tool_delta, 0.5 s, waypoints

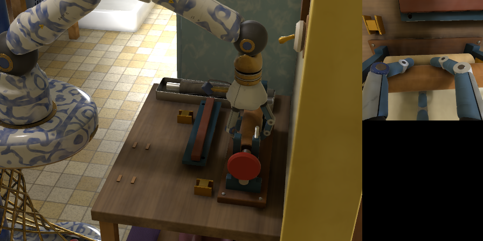R 147 736 1077, 2 100 6, 67 -5 74, 47, tips 0 -28 145, 24 12 145, -34 20 147. Base. Camera 840, 0 55 84, 100 0 0

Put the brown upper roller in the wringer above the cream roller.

R500499499500500500503t500498500i501501500m499500500 B500500500
